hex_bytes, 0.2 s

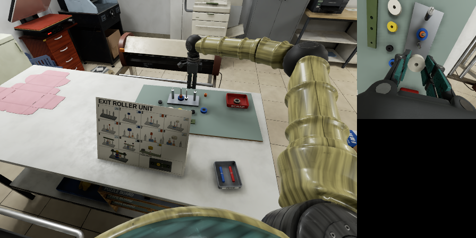R 79 579 855, 0 100 0, 14 0 99, 36. Base. Head -24 46. Camera 726, 0 72 70, 100 0 0

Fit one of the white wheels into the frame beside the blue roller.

9157F3870800800800C29800800800800800
